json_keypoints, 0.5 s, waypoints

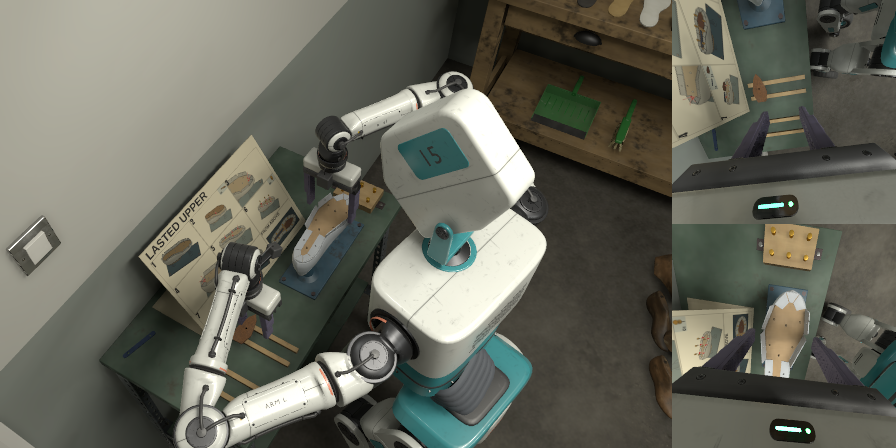R 434 -55 158, 1 1 -100, -97 -25 -1, 106. L 320 293 167, 0 -1 -100, -97 -26 0, 56. Base. Camera -216 607 1359, 41 -43 -81, -71 -70 1
{"right": {"points": [433.0, -56.1, 277.9, 494.6, -38.9, 158.4, 373.0, -70.8, 157.3]}, "left": {"points": [319.7, 293.8, 286.9, 283.5, 283.3, 166.9, 356.6, 302.6, 167.0]}, "base": [0.0, 0.0, 0.000]}

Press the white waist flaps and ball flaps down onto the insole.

{"right": {"points": [434.4, -61.1, 260.7, 495.6, -44.6, 140.9, 374.0, -76.6, 140.4]}, "left": {"points": [319.9, 293.9, 286.8, 283.7, 283.4, 166.8, 356.8, 302.7, 166.8]}}
